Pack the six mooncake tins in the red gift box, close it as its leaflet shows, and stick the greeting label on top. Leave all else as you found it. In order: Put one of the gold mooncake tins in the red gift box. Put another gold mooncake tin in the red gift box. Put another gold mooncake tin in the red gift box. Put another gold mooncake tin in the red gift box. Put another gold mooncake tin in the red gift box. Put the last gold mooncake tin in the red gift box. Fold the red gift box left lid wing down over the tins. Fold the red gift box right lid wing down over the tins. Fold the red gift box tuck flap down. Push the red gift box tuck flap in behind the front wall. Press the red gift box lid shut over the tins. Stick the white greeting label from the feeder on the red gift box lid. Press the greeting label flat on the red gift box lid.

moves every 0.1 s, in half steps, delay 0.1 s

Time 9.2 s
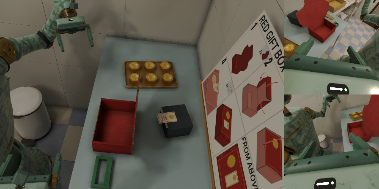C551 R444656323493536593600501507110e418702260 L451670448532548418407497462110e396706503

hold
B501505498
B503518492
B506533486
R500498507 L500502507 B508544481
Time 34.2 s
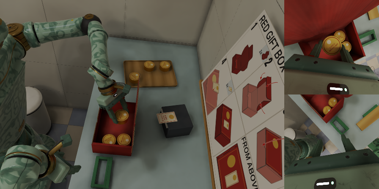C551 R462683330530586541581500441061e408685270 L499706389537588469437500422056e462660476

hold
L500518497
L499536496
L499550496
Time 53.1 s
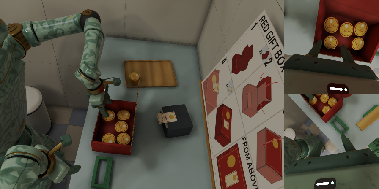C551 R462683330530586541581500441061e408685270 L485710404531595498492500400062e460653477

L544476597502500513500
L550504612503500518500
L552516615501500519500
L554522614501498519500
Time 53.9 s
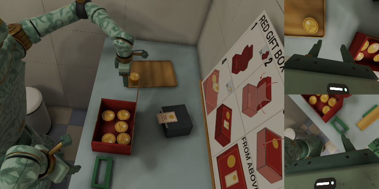C551 R462683330530586541581500441061e408685270 L504710445508600499493500400062e451655499

L536530573501500509500
L522516543501500504500
L509506518
hold
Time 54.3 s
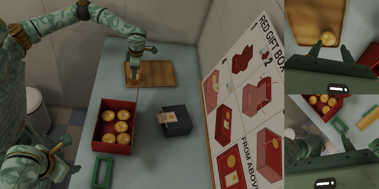C551 R462683330530586541581500441061e408685270 L512716461500600499493499400062e451658500

L499500498
hold
hold
L498514507502500499509
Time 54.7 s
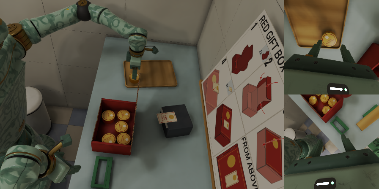C551 R462683330530586541581500441061e408685270 L513716461500600499493499400062e451658500

L497528512
L498538514500500500500
L498540511
L498538507
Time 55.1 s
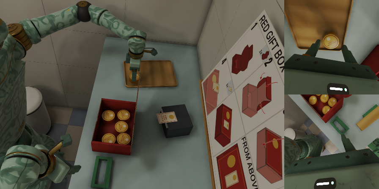C551 R462683330530586541581500441061e408685270 L512721463500600500493500400071e451661502

L498530501
L500516500
hold
L498500501
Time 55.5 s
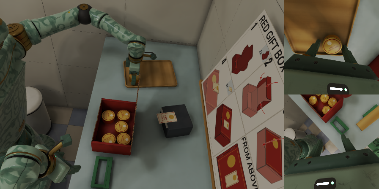C551 R462683330530586541581500441061e408685270 L512728464500600500493500400071e451664502

hold
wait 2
L499498498500500500479
hold
hold
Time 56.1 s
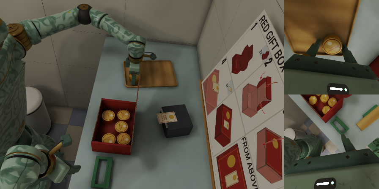C551 R462683330530586541581500441061e408685270 L512728464500600500493500400059e451664502

L498498501
L498482501
L498454501500500500491
L487430482500506500500
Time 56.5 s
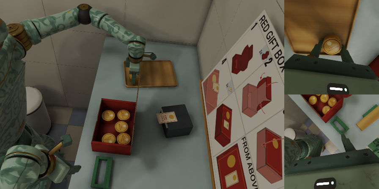C551 R462683330530586541581500441061e408685270 L512727464500600500493500400056e451663502

L468420449502516499500
L447426420502526499500
L427436407500530500500
L416448403500530500500
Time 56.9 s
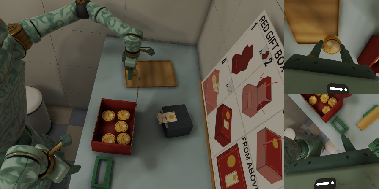C551 R462683330530586541581500441061e408685270 L506712455501600501482501402055e450656501

L414454399500530500500
L415458394500532500500
L423464388500532503500
L440476378500532503500
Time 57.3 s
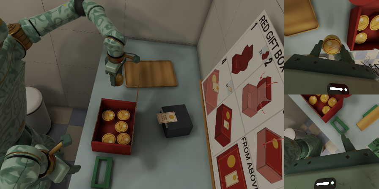C551 R462683330530586541581500441061e408685270 L489702434502600501461502408055e452649496

L463490368500532503500
L485508365500532503500
L506526366498530501500
L517536384497524500500
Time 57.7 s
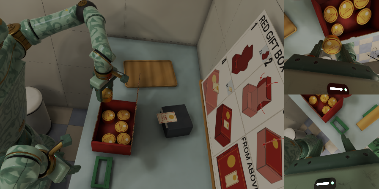C551 R462683330530586541581500441061e408685270 L481700408500600502441502419055e459646476

L518536410497518500500
L511526445497510500500
L505512476
hold
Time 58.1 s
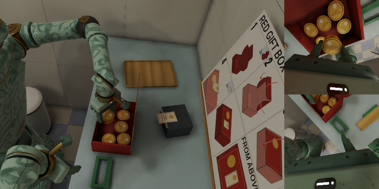C551 R462683330530586541581500441061e409685270 L484707389500600501431501428055e462650457

hold
hold
L500518503500502500500
L499536506
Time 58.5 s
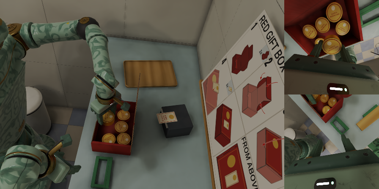C551 R462683330530586541581500441061e408685270 L484707388500600500431500428055e462651457

L496548505
L492550503
L493552500
L496550501
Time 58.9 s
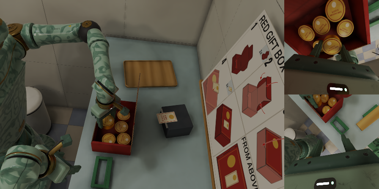C551 R462683330530586541581500441061e408685270 L484717389500600500430500429055e463656458

L497540500
L498530501
L498522501
L500518500
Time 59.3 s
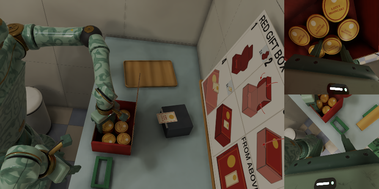C551 R462683330530586541581500441061e408685270 L483726389500600500430500429055e464661458

L500510500
hold
hold
hold
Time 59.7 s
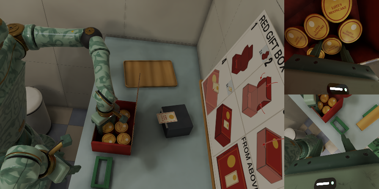C551 R462683330530586541581500441061e408685270 L483728389500600500430500429055e464663458

R498500501500500500475 L497498500500500500510
L498498501500500500506
hold
hold
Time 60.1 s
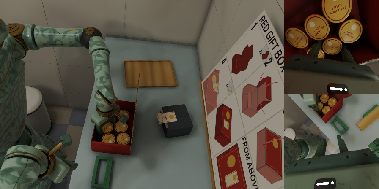C551 R462683330530586541581500441036e408685270 L483728389500600500430500429061e464663458

R500496500497500502500 L499488498
R504492502495496506500 L499466498
R510488503493492510500 L500438500
R516484505489490515500 L498412501
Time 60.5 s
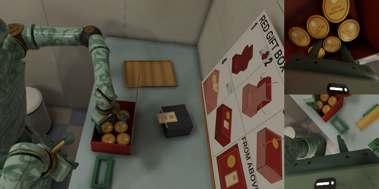C551 R462682331526588539582501443036e410683270 L483724389500600500430500429061e464661458

R520480507484486522500 L499398508500504500500
R523474508480482527500 L501394522500512497500
R525468507478480531500 L507402547501524494500
R522466506478478531500e541398542 L516418575501538494500
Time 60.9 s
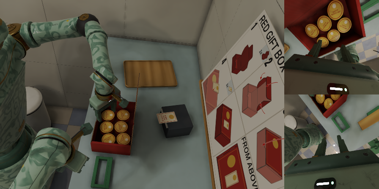C551 R467678332506595531587510452036e420672275 L484703392502600500426501433061e461649460

R525462507481476531500e531386549 L527426592499544496500
R530460508482474530500e530378565 L538428596496542498500
R541460509486474528500 L547432592490540500500
R555460511494476522500e535396606 L555434586484540502500
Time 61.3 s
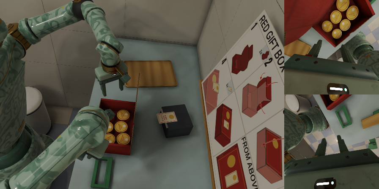C551 R473670333479596517590526466036e428648287 L490687410504600496409502458061e456639475

R570466518501478512500e533420617 L562440581480542503500
R582478524509482499500e539456618 L568452572471544501500
R588496529518484487500e545500599 L570472555466542498500
R590512531523488478500 L569488534464538494500
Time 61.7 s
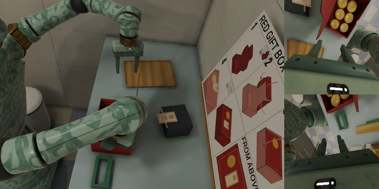C551 R488663337472595516593531480036e436632310 L504676426499597477401496488061e452638485

R583528529526492471500 L558498515470530492500
R571536525525494467500 L544502505478520494500
R555538521525496467500 L526502501488512494500
R540536518523500471500 L510500500
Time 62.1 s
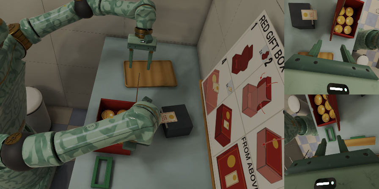C551 R504668343489594531599514490036e442639318 L515676430496591459400499508061e455644485

R528528514518502477500
R518520511513500483500 L498498501500500500500
R510512507510500490500
hold
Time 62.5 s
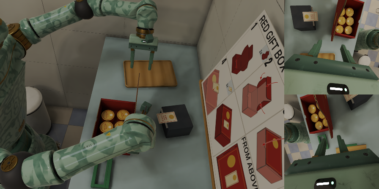C551 R510674345503591541600501491036e442646309 L516676430496591458400500509061e455645484

hold
hold
hold
R495516506 L497512490500500500475
R494532512 L496526478
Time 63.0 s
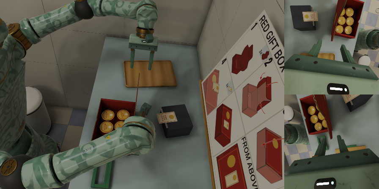C551 R510674345504590542600500491036e441647307 L516676430496591458400500509061e455645484

R495542516 L497538475
R497544520 L496540478
R498540521 L497538482
R500532517 L497532485
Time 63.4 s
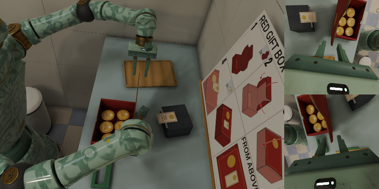C551 R510682349503591542600500491036e442652304 L516683425496591458400500509036e457648484

R499518508 L497518490
R498506504
hold
L498498501
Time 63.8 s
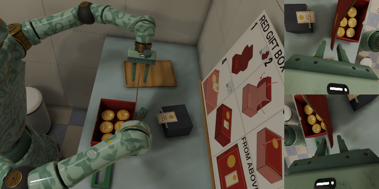C551 R510687351504591542600500491036e442655304 L515688423496591458400500509036e457651485

hold
hold
R499498498499500498497 L498498501500500500497
R499498498499500498496 L498498501500500500496
R497498500500500500497 L499498498500500500497
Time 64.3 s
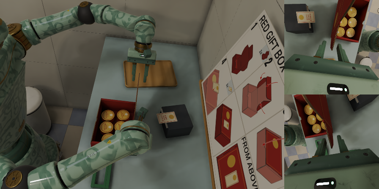C551 R510687351504591542600500491033e442655304 L515688423496591458400500509033e457651485

L499498498
R500498500500500500497 L499498498500500500497
L498498501
R498498501500500500497 L498498501500500500497
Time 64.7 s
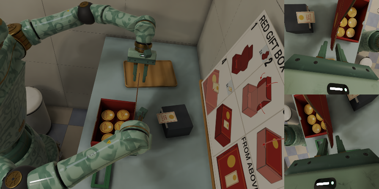C551 R510687351504591542600500491027e442655304 L515687423496591458400500509027e457651484

hold
R497498500500500500497 L497498500500500500497
hold
R498500501500500500497 L498498501500500500497
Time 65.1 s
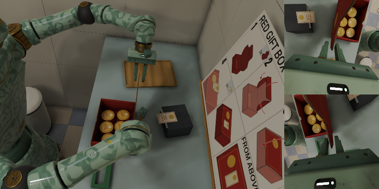C551 R510687351504591542600500491021e442655304 L515687423496591458400500509021e457651485

hold
R500498500500500500497 L500500500500500500497
hold
R497498500500500500497 L497498500499500498497
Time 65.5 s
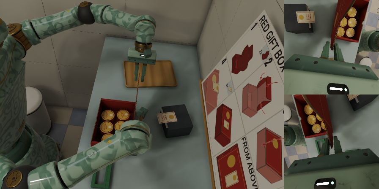C551 R510687351504591542600500491015e442655304 L515687423496591458400500509015e457651484

L497498500
R498498501500500500497 L498498501500500500497
hold
R500500500500500500497 L500498500500500500497
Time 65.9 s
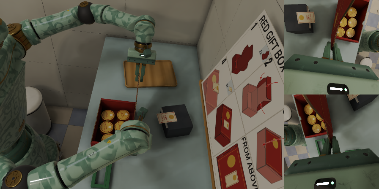C551 R510687351504591542600500491007e442655304 L515687423496590458400500509009e457651485

hold
hold
hold
R497498500499502498500 L497498500502496499500
R494498499499508498500 L494498499502490499500
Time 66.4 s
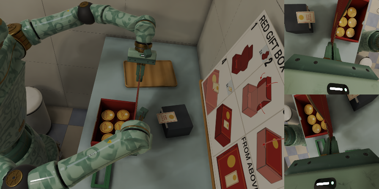C551 R510687351503591542600501491002e442655304 L515687423496591458400500509003e457651485

R490500500497518500500 L492498499502482499500
R487500499496526501500 L489498498504476499500
R483500500494532502500 L488498497506468501500
R481500501492540503500 L484498495507460500500
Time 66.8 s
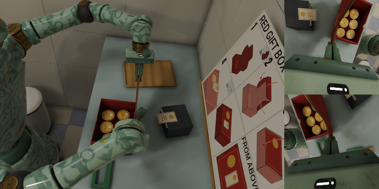C551 R509687351509591540598500479003e440655300 L514687423501591459400500497003e456651488

R479500505492544503500 L481498494507454500500
R480500510491546504500 L478498494507452502500
R481500511492546506500 L480496493507452502500
R482498513492546506500 L481496491507452502500
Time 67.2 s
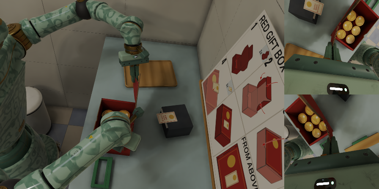C551 R505687351518593532587500450003e437655296 L510688422512593466406500467003e454649492

R482498516492546506500 L482496489505454504500
R483498517493546508500 L482498486506454505500
R484500519493546508500 L484498485506452505500
R487500519493546508500 L484498485505452506500
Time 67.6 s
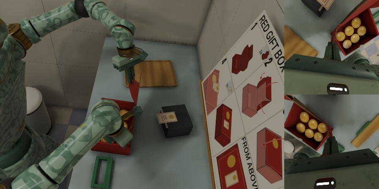C551 R502687354524595520565500424003e437653296 L507687420519595477423500437003e454646490

R488500521494546509500 L485498483505454506500
R489500523494546509500 L487498482505454506500
R491500521494546509500 L489500481505454506500
R492500523497546510500 L490500480503454508500
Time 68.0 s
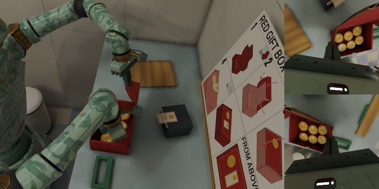C551 R500687357524597509534501406003e439650301 L504687417521597487449500414003e455643485

R495500524497544510500 L490500480501454509500
R495500524497544510500 L493500480501454509500
R487506522498536501500 L485506483500462500500
R472516516499522488500 L470516490499476486500
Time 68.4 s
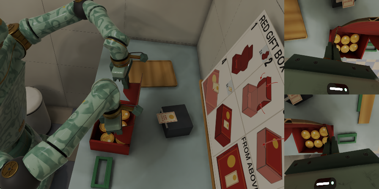C551 R499687361521598500500500400003e442648308 L503687413519598496481500402003e456641478

R459528512498508477500 L459528498497490475500
R454538509499500471500 L456536500496498468500
R456546507499498468500 L460544502498502467500
R460550507499498468500 L464548502498502467500e494512526
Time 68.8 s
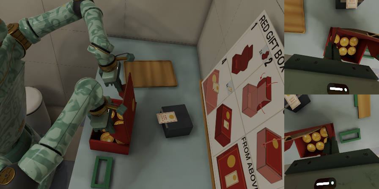C551 R492691364537593496489500401003e440651302 L495691413536593497493500400004e455643483

R465554506500496470500 L468550501498502467500
R472554503500496473500 L474550499498502470500
R480548503501496477508 L482544499498502474500
R485538503501498484500e499514496 L489534498501502482500
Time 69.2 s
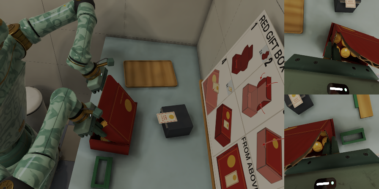C551 R485700364559580493489500401003e439656298 L489701413558581495492499400004e454645488

R491524501502498493500e498506497 L495522496502500489500
R496512501
hold
L502502499
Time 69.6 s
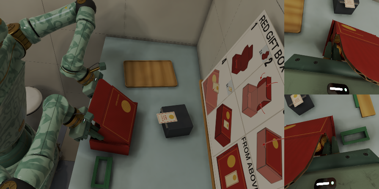C551 R484705365566575493489501401004e439657297 L487705413566575494493498400004e455647487

hold
hold
hold
R500500500500500500500
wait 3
R499500498500500500500
